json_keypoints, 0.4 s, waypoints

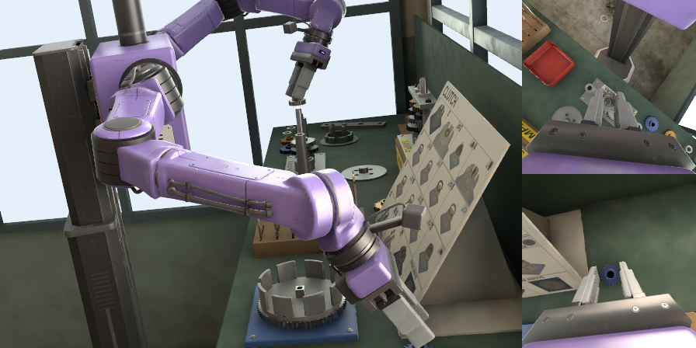R 356 -802 872, 51 -14 -85, -26 -97 0, 38. L 405 38 1022, -51 -14 -85, -26 97 0, 23. Base. Camera 84 -1526 1341, 13 94 -30, 98 -17 -13
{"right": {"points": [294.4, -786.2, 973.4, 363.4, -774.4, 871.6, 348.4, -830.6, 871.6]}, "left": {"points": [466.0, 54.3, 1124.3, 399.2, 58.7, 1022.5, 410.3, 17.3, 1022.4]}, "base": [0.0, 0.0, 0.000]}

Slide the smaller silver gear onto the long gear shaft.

{"right": {"points": [296.5, -785.9, 952.8, 365.4, -774.1, 851.1, 350.5, -830.3, 851.0]}, "left": {"points": [468.5, 49.0, 1116.6, 404.2, 51.4, 1014.8, 406.7, 31.3, 1014.8]}}
